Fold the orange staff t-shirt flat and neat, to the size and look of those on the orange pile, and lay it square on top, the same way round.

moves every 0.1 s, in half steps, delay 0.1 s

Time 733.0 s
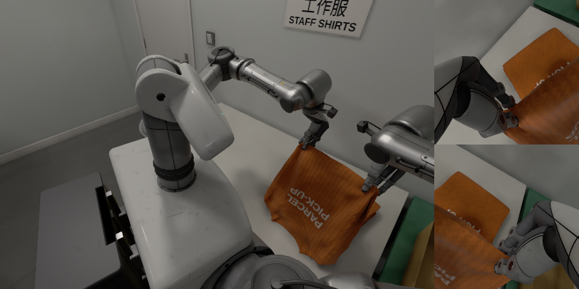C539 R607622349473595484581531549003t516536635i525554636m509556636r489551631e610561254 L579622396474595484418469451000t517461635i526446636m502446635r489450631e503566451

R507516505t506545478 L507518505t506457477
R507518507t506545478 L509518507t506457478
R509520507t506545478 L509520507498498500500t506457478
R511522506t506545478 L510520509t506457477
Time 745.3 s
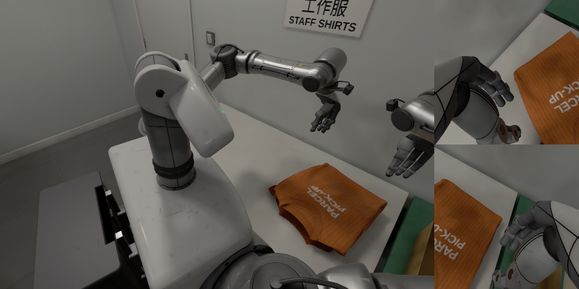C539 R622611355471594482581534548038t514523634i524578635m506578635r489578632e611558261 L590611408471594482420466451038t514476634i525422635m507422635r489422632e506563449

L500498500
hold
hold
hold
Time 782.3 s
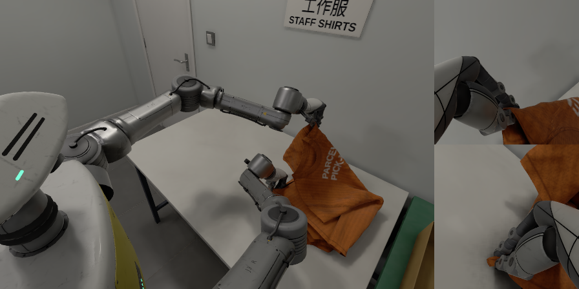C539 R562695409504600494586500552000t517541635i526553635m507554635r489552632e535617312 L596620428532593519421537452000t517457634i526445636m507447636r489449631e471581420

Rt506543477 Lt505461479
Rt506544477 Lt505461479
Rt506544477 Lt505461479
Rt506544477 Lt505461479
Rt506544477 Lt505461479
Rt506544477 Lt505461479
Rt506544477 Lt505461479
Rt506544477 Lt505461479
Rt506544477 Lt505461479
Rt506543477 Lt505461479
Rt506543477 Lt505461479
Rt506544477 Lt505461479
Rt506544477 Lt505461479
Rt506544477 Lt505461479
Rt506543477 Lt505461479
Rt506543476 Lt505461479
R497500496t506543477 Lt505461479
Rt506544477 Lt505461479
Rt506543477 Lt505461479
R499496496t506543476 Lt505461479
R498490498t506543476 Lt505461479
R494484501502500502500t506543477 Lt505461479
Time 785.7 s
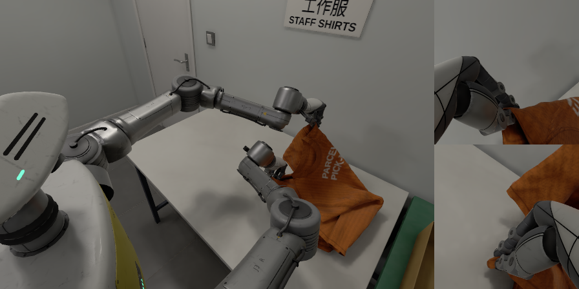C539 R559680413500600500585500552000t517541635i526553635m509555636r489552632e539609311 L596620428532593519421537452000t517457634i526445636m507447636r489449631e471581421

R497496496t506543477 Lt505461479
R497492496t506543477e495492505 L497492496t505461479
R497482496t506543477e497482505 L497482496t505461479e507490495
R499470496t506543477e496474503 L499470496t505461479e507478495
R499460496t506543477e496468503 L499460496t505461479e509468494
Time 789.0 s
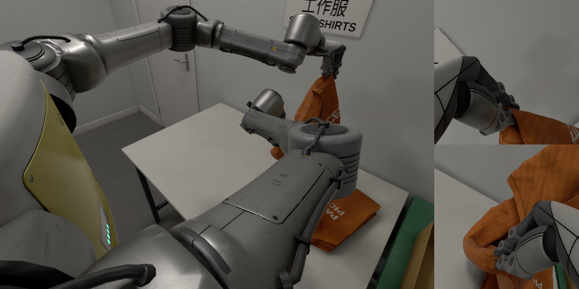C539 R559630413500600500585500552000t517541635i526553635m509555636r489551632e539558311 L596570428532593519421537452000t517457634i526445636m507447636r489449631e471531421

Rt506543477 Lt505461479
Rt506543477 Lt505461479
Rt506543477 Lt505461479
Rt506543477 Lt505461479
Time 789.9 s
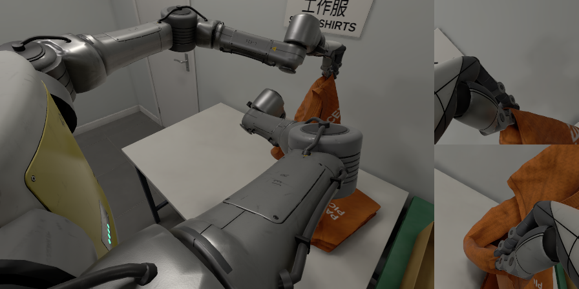C539 R559630413500600500585500552000t517541635i526553635m509555636r489551632e539558311 L596570428532593519421537452000t517457634i526445636m507447636r489449631e471531421

Rt506543477 Lt505461479
Rt506543477 L497496496t505461479
Rt506543477 Lt505461479
Rt506543477 Lt505461479
Rt506543477 Lt505461479
Rt506543477 Lt505461479
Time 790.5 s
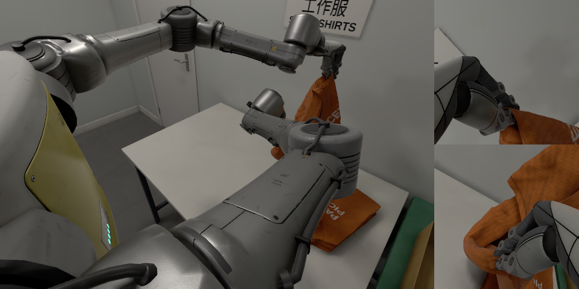C539 R559630413500600500585500552000t517541635i526553635m509555636r489551632e540558311 L596570428532593519421537452000t517457634i526445636m507447636r489449631e471531421

Rt506543477 Lt505461479
Rt506543477 Lt505461479
R499496494500498500500t506543477 L497496496t505461479
R503492483502496500500t506543477 L490494504500502500500t505461479
R509486472502494498500t506543477 L484492511500504500500t505461479
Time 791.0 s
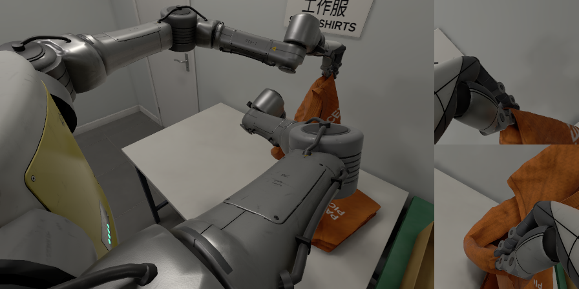C539 R559630412500600500585500553000t517541635i526553635m509555636r489551632e540558311 L596570428532593519421537452000t517457634i526445636m507447636r489449631e471531421

R514482463504494497500t506543477 L478490516500506500500t505461479
R514482463504492497500t506543477 L476490514500508500500t505461479
R515482459502492498500t506543477 L472490517500508498500t505461479
R517480458502490498500t506543477 L471490519500508498500t505461479
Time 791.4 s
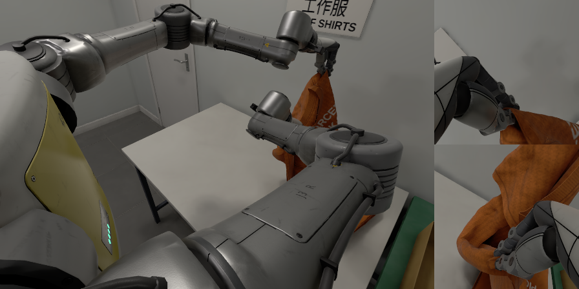C539 R562627406502600502582497557000t517541635i526553635m509555636r489551632e547557303 L592569432533593518419537455000t517457634i526445636m507447636r489449631e466530424

R519478456504490497500t506543477 L469490522500508500500t505461479
R518476452504490497500t506543477e537484453 L469490522500510500500t505461479
R520474448504490497500t506543477e536480451 L467488520500510500500t505461479
R521470448504488497500t506543477 L465488520500510498500t505461479
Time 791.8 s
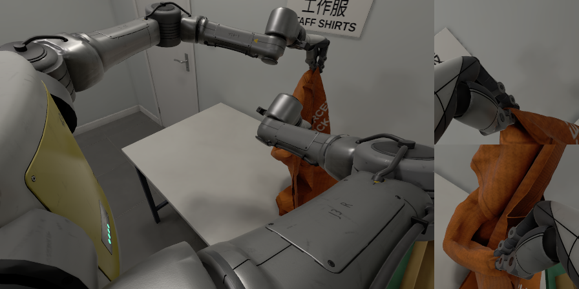C539 R566623398505600505578493562000t517541635i526553635m509555636r489551632e555554293 L586567437534593516416538461000t517457634i526445636m507447636r489449631e459529428

R521470448504488497500t506543477 L463486521502512498500t505461479
R519470446503486495500t506543477 L461488521500512500500t505461479
R519468444503486495500t506543477 L461488519500512500500t505461479e467484512
R520464442505486495500t506543477 L461488519500512500500t505461479e467482510
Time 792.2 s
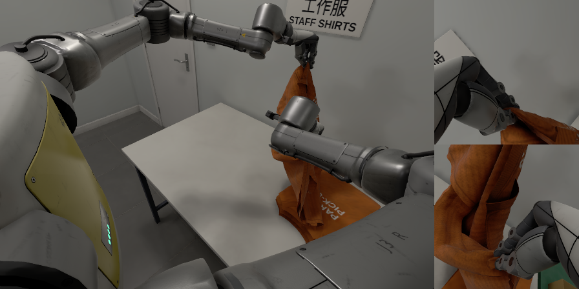C539 R571617387507599508572489569000t517541635i526553635m509555636r489551632e563550280 L579565442536592513414539468000t517457634i526445636m507447636r489449631e450528432

R522462441506486497500t506543477 L460486517500512498500t505461479e469486509
R522464439504486497500t506543477 L462486515500512498500t505461479e467486508
R520460440503486495500t506543477 L462486513500514498500t505461479
R518458440505486495500t506543477e515470433 L463488510500514500500t505461479
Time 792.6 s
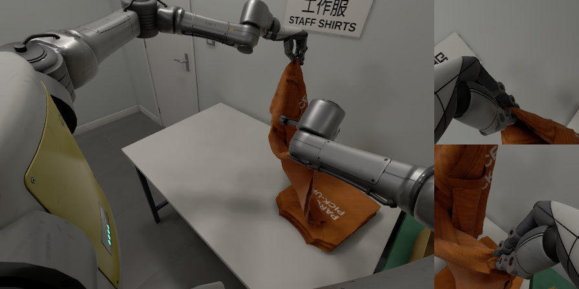C539 R576610376509599512564485575000t517541635i526553635m509555636r489551632e569545265 L571563446539592510412540475000t517457634i526445636m507447636r489449631e441524434

R518456438505484495500t506543477 L465486508502514500500t505461479
R518454438505484495500t506543477 L466484504502514500500t505461479
R517456436506484497500t506543477 L468488501500516498500t505461479
R518452438506484499500t506543477 L469484499500518498500t505461479
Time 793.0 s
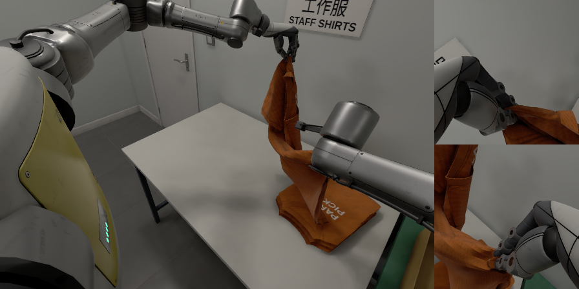C539 R580601364512598517555479581000t517541635i526553635m509555636r489551632e571539250 L564561448540591507410541485000t517457634i526445636m507447636r489449631e433519435

R516452436506482499500t506543477 L467486498500518498500t505461479
R516448436506482499500t506543477 L464486494500518500500t505461479
R514448437508484499500t506543477e489458427 L462488490498518500500t505461479
R514446439508484499500t506543477 L461486488500518500500t505461479
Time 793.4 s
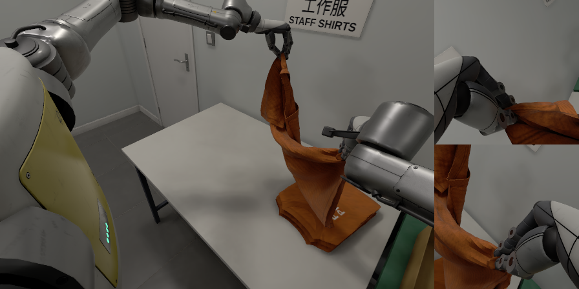C539 R583591352510597523544475586000t517541635i526553635m509555636r489551632e571533233 L558558448542591501409542496000t517457634i526445636m507447636r489449631e427513435

R512446439506482499500t506543477 L461486484500518498500t505461479
R512442441506482499500t506543477 L461484484500520498500t505461479
R510444441506482499500t506543477 L458490483498520500500t505461479
R510444441506484499500t506543477 L458488481498520500500t505461479
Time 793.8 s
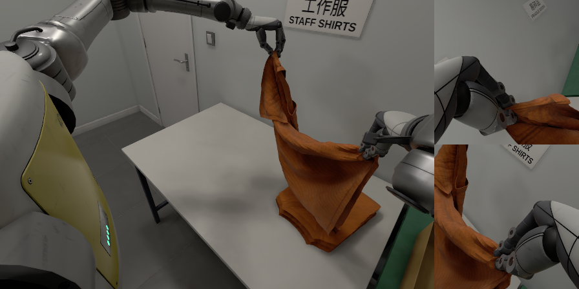C539 R586580340508595529533470589000t517541635i526553635m509555636r489551632e567523218 L551556445543590496410543508000t517457634i526445636m507447636r489449631e420511435

R508444442506484499500t506543477 L456488479500518500500t505461479
R507444444506484499500t506543477m496487493 L458488479500518500500t505461479
R504448451504486499500t506543477 L460488478500516500500t505461479
R503456459504486499500t506543477e462400502 L464490480498514500500t505461479
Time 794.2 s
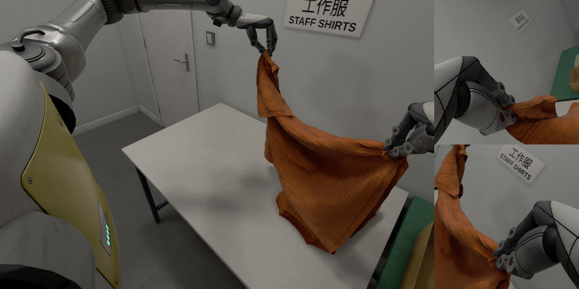C539 R588569329506594535522465591000t517542635i526553635m504553635r489551632e561510206 L542554441543590490412544519000t517457634i526445636m507447636r489449631e413515436

R502462465504488499500t506543477e454372530 L469492483498514500500t505461479
R504460467504492499500t506543477e450364549 L471492485498512498500t505461479
R503458469502494498500t506543477e456396540 L473494484500510498500t505461479
R500460465502490498500t506543477e471450511 L471492483500510500500t505461479
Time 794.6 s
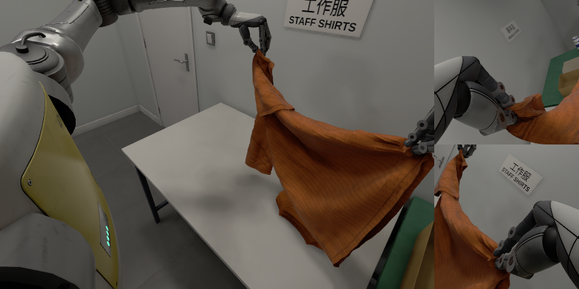C539 R589560323503592539515461591000t517542635i526554636m502552634r488550631e551488208 L536553438543589486415545526000t517457634i526445636m507447636r489449631e408517436

R501460459502488500500t506543477e486496478 L468490477500514500500t505461479e489500498
R502456451504486499500t506543477e492514463 L467488471500516500500t505461479
R503454449504488499500t506542477e489514461 L466488469500514498500t505461479
R502452453504488499500t506542477e491512469 L465490472500514500500t505461479
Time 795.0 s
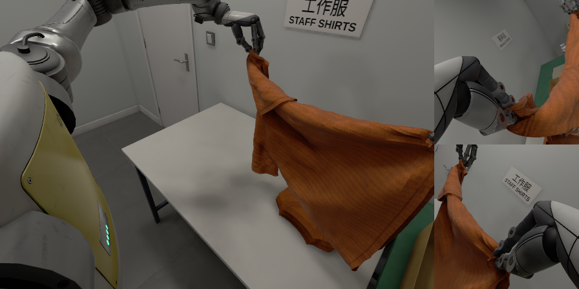C539 R590551315502591541507459591000t517542635i526554636m502552634r488550631e546484203 L530551434542589482418545534000t517457634i526445636m507447636r489449631e404516435

R499452460504488501500t506542477e492510475 L463492474498514500500t505461479
R498454466504488499500t506542477e492510479 L463492476498514500500t505461479
R499456468504488499500t506542477e495512483 L468492477498512498500t505461479
R501456467504488499500t506542477e497514482 L472492476500512498500t505461479
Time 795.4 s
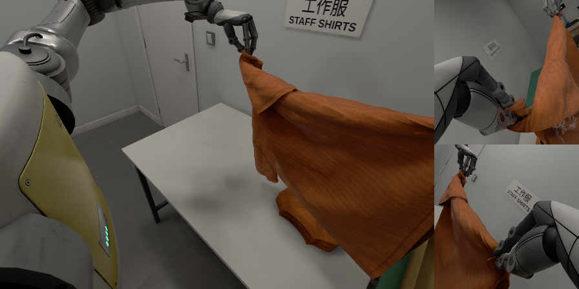C539 R590542307499590544499456590000t517542635i526554636m502552634r488550631e543486196 L523550428541589478422546541000t517457634i526445636m507447636r489449631e399516434

R501458467502490500500t506542477e497512484 L473492474500512500500t505461479
R499462468502492500500t506542477e500514486 L473492474500510500500t505461479
R497464472504492501500t506542477e500516488 L474492478500508500500t505461479
R498468476504492499500t506542477e503516491 L477494482500508500500t505461479
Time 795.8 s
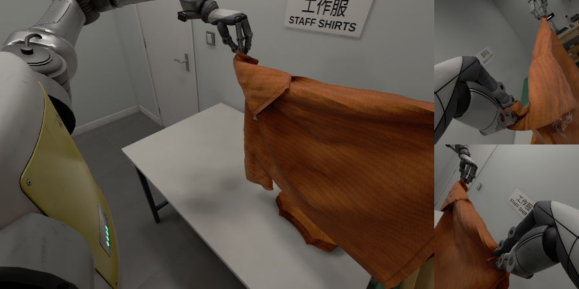C539 R590534301496589546493454589000t517542635i526554636m502552634r488550631e541488191 L518549423540588475425547547000t517457634i526445636m507447637r489449631e395515434

R498480486t506542477 Lt505461479
R497492494t506542477 L495498497t505461479
Rt506542477 Lt505461479
Rt506542477 Lt505461479
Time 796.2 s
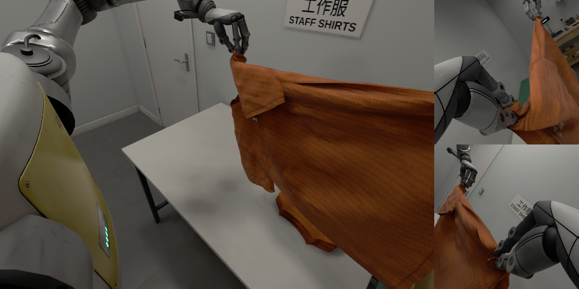C539 R590531299495588547490453588000t517542635i526554636m502552634r488550631e541491189 L516548422539588474426547549000t517457634i526445636m507447637r489449631e394515433

Rt506542477 Lt505461479
Rt506542477 L495496497t505461479
Rt506542477 Lt505461479
R495496497t506542477 L496496499t505461479
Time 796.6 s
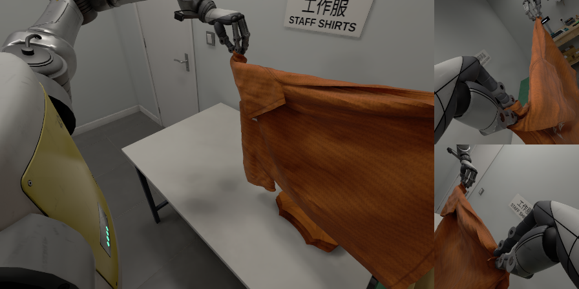C539 R590531299495588547490453588000t517542635i526554636m502552634r488550631e541491189 L516548422539588474426547549000t517457634i526445636m507447637r489449631e394515433

Rt506542477 Lt505461479
Rt506542477 Lt505461479
Rt506542477 Lt505461479
Rt506542477 Lt505461479
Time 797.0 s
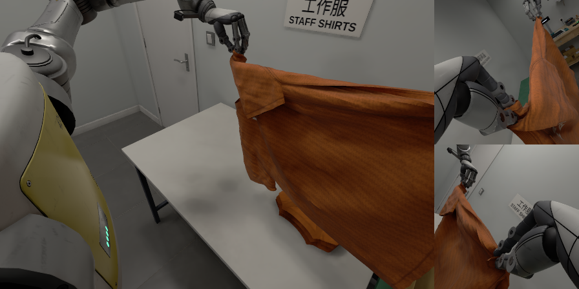C539 R590530299495588547490453588000t517542635i526554636m502552634r488550631e541491189 L516548422539588474426547549000t517457634i526445636m507447637r489449631e394515433

Rt506542477 Lt505461479
Rt506542477 Lt505461479
Rt506542477 Lt505461479
Rt506542477 Lt505461479
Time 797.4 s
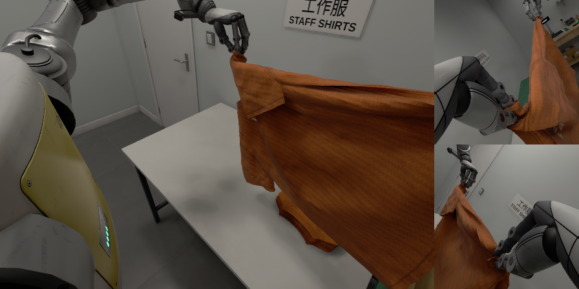C539 R590530299495588547490453588000t517542635i526554636m502552634r488550631e541491189 L516548422539588474426547549000t517457634i526445636m507447637r489449631e394515433

Rt506542477 Lt505461479
Rt506542477 Lt505461479
Rt506542477 Lt505461479
Rt506542477 Lt505461479
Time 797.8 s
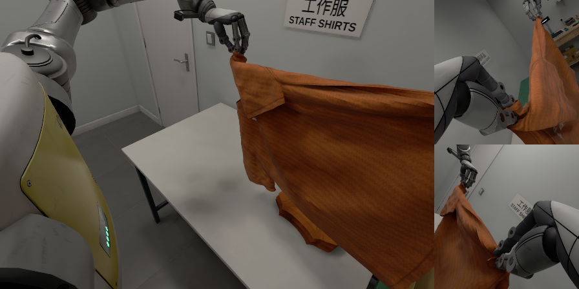C539 R590530299495588547490453588000t517542635i526554636m502552634r488550631e541491189 L516548422539588474426547549000t517457634i526445636m507447637r489449631e394515433

Rt506542477 Lt505461479
Rt506542477 Lt505461479
Rt506542477 Lt505461479
Rt506542477 Lt505461479
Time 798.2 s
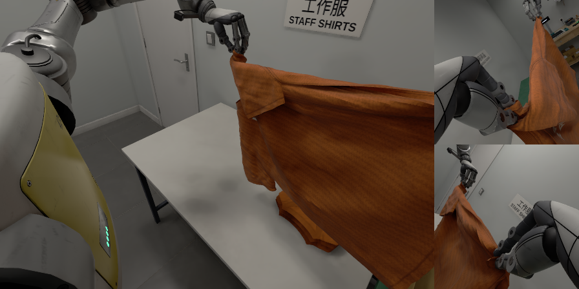C539 R590530299495588547490453588000t517542635i526554636m502552634r488550631e541491189 L516548422539588474426547549000t517457634i526445636m507447637r489449631e394515433

Rt506542477 Lt505461479
Rt506542477 Lt505461479
Rt506542477 Lt505461479
Rt506542477 Lt505461479
Rt506542477 Lt505461479
Rt506542477 Lt505461479
Rt506542477 Lt505461479
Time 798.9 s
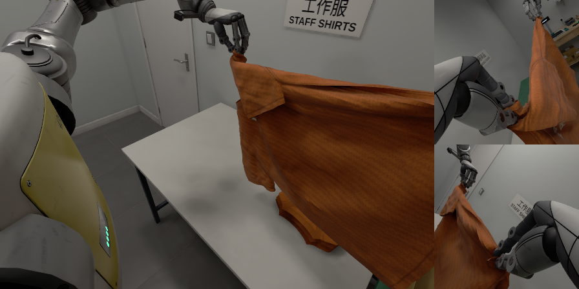C539 R590530299495588547490453588000t517542635i526554636m502552635r488550631e541491189 L516548422539588474426547549000t517457634i526445636m507447637r489449631e394515433

Rt506542477 Lt505461479
Rt506542477 Lt505461479 B499501500
Rt506542477 Lt505461479 B495504502
Rt506542477 Lt505461479 B489510505
R492496499500500500500t506542477 Lt505461479 B482517507
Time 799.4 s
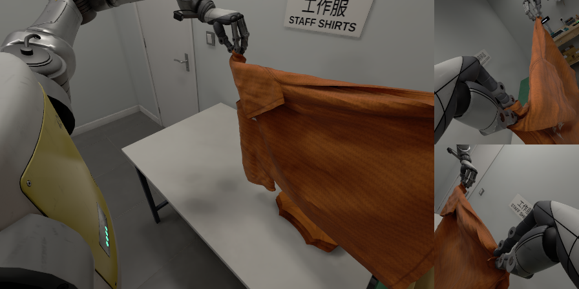C539 R589531300494588547490453588000t517542635i526554636m502552634r488550631e540491189 L515548422539589474426546548000t517457634i526445636m507447637r489449631e392515433

Rt506542477 Lt505461479 B475523510
Rt506542477 Lt505461479 B468529512
Rt506542477 Lt505461479 B462534515
Rt506542477 L492498501t505461479 B457538516
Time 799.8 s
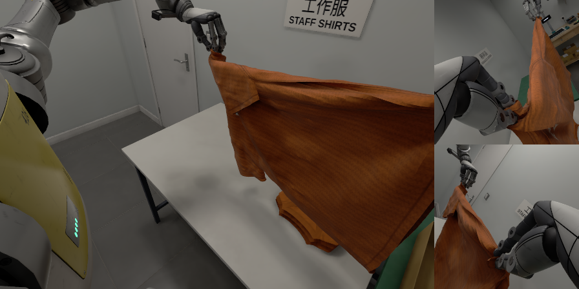C539 R573531307493588547487453587000t517542635i526554636m502552634r488550631e530491194 L495548427540588475425547546000t517457634i526445636m507447637r489449631e375515434

Rt506542477 Lt505461479 B453541519
Rt506542477 Lt505461479 B450544520
Rt506542477 Lt505461479 B448547521
Rt506542477 Lt505461479 B445549521
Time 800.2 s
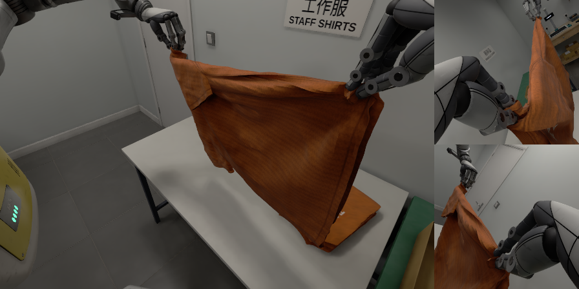C539 R546531320490588546483453586000t517542635i526554636m502552634r488550631e509491204 L461548435541588478422547542000t517457634i526445636m507447636r489449631e343515436

Rt506542477 Lt505461479 B444549522
Rt506542477 Lt505461479 B445549522
Rt506542477 Lt505461479 B446548521
Rt506542477 Lt505461479 B448546520
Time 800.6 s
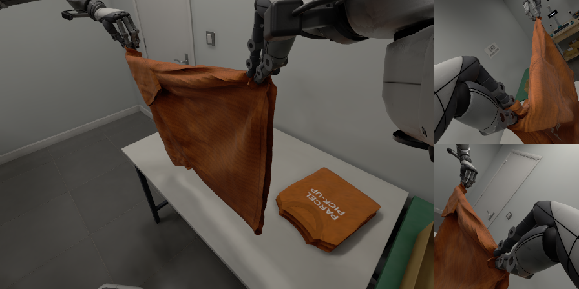C539 R512530333488588545477453585000t517542635i526554636m502552635r488550631e484491215 L421548443543588480420547537000t517457634i526445636m507447636r489449631e303515436

R503500495t506542477 Lt505461479 B451543519
Rt506542477 Lt505461479 B455540518
Rt506542477 Lt505461479 B460536516
Rt506542477 Lt505461479 B465532514
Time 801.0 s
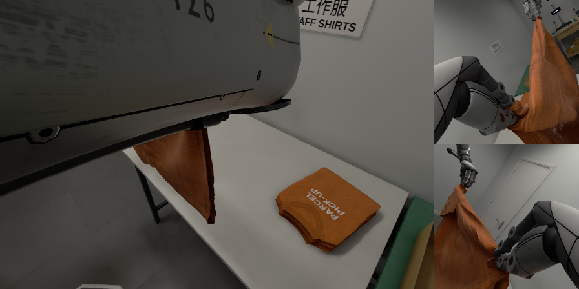C539 R483530342485588545473453584000t517542635i526554636m502552634r488550631e461491223 L386548447544588482418547533000t517457634i526445636m507447636r489449631e269515434

Rt506542477 Lt505461479 B471526511
Rt506542477 Lt505461479 B477520509
Rt506542477 Lt505461479 B485514506
Rt506542477 Lt505461479 B492508504
